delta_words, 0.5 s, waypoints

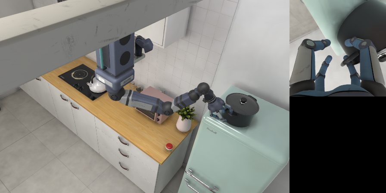R 547 983 967, 66 74 -11, 73 -67 -14, 57, tips 0 -37 147, 36 0 146, 0 36 147, -36 0 146. Base. Camera 1680, 4 66 75, 100 -6 0

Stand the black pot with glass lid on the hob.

R right 7 down 31 near 10 tipnear 5 ccw 5 tipleft 1 close 1t500500500i500500500m500500500r500500500 B500500500
